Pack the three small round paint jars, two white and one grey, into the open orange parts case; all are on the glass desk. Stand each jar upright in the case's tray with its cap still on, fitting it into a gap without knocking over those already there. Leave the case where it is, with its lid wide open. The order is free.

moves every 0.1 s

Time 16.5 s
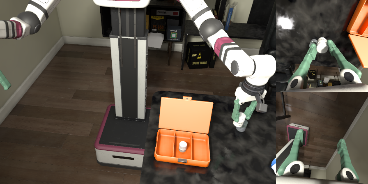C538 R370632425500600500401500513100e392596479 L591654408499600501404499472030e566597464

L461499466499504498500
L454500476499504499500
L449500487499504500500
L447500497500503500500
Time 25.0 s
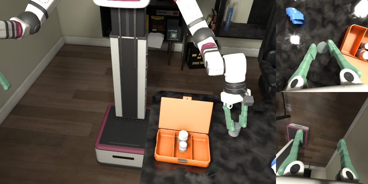C538 R369632424500600500401500513100e392596479 L581654394515592463407500463031e564611477

L458498470499501500500
L454499476
L451499482
L449499488
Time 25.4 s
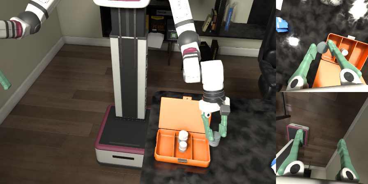C538 R370632425500600500401500513100e392596479 L560653384515591462407500464031e548610466

L449500492
L454501495
L462501496500501500500
L473503497
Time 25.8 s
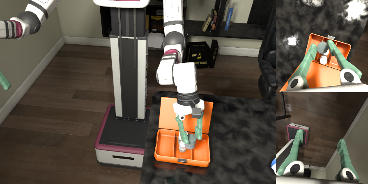C538 R369632425500600500401500513100e392596479 L541654382514591462406500465031e533610464

L481504498
L490503499
hold
hold
hold
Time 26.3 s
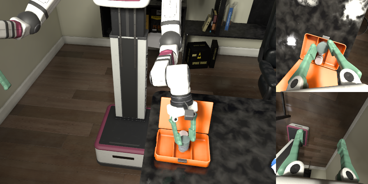C538 R370632425500600500401500513100e392596479 L537655382514591462406500465031e530609463

hold
L500510499
L501519498
L500521498499500500500
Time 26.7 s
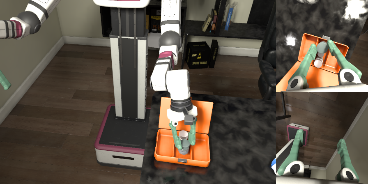C538 R369632425500600500401500513100e392596479 L538661381514592462406500465031e529608463

L500521499
L500518500
L500514500
L500509501
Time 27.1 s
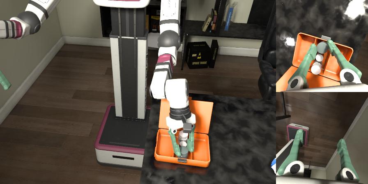C538 R369632425500600500401500513100e392596479 L538668381514591462406500465031e528607462

L500505501
L500502500
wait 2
L500500500500500500520
hold
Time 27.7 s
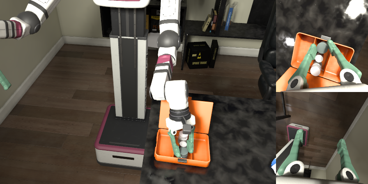C538 R369632425500600500401500513100e392596479 L538669381514591462406500465031e528607462

hold
hold
hold
hold
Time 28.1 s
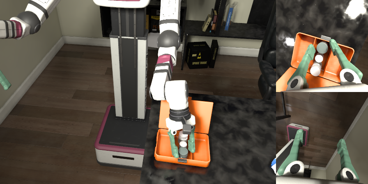C538 R369632425500600500401500513100e392596479 L538669381514591462406500465049e528607462

hold
hold
L500499501
L500492501
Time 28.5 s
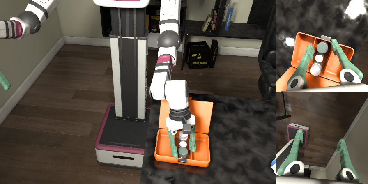C538 R369632425500600500401500513100e392596479 L538669381514591462406500465051e528607462

L500483500
L499471499500499499500
L497462498
L490459496
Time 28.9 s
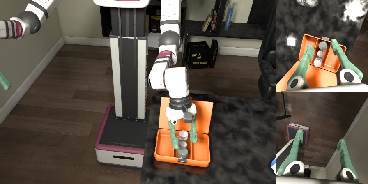C538 R370632425500600500401500513100e392596479 L536655380515591461407500464051e529608463

L482462493
L472471488
L466481485
L466490486
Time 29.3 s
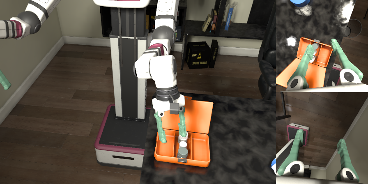C538 R369632425500600500401500513100e392596479 L524644375515591462407501464051e522601457

L470496488
L478499491
L485499494
L492499497
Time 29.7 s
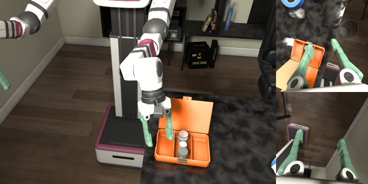C538 R369632425500600500401500513100e392596479 L515643372516591462407501464051e514592453

hold
hold
hold
hold
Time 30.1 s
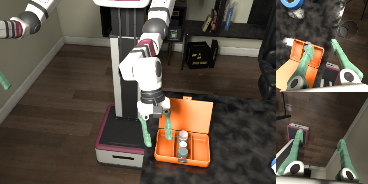C538 R370632425500600500401500513100e392596479 L514643372515591462407500464051e514591453

hold
hold
hold
hold
